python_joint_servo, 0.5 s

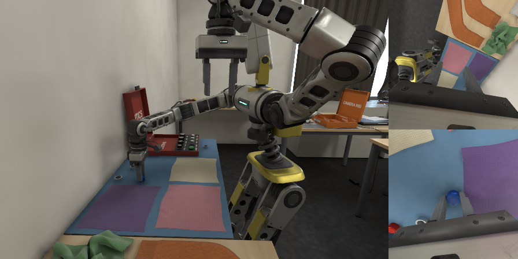R joints 76 -3 -81 45 -107 88 -121, 548 12 29, 0 0 -100, 20 98 0, 31. L joints 170 58 -132 98 130 -115 -57, 314 337 412, 0 0 -100, 100 -2 0, 50. Torso joints 419. Base. Camera 461 841 466, -16 -95 -28, -99 17 0
right.servo_j([1.335, -0.056, -1.406, 0.784, -1.866, 1.528, -2.115])
right.gripper.move(0.031)
left.servo_j([2.958, 1.014, -2.302, 1.709, 2.272, -2.008, -1.001])
left.gripper.move(0.050)
torso.move(0.419)
base.move(0.000, 0.000, 0.000)

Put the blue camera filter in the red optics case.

right.servo_j([1.377, 0.135, -1.374, 1.146, -1.820, 1.646, -1.959])
right.gripper.move(0.025)
